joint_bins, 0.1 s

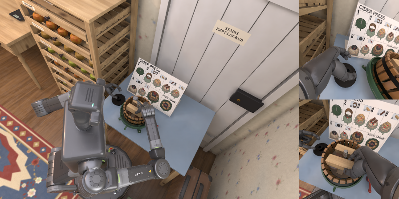R joints 69 -1 -79 98 62 -70 60, 295 216 169, -44 17 -88, 68 70 -20, 16, tips 15 26 124, 15 69 125, 7 45 63, -10 43 56, -22 42 51. L joints -61 4 45 130 84 -23 18, 178 429 85, 71 -40 -57, -49 -87 0, 57, tips 14 -11 125, 24 -83 126, 6 -83 126, -10 -41 66, -22 -39 59. Torso joints 298. Base. Camera 124 -355 1225, 21 51 -83, 97 -19 13

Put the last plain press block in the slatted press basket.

126 129 128 127 129 130 128 1 128 128 128 128 128 128 128 128 128 128 128 128 128 128 128 128 128 128 128 128 128 128 152 128 128 128 128 128 128 128 128 128 128 128 128 128 128 128 128 128 128 128
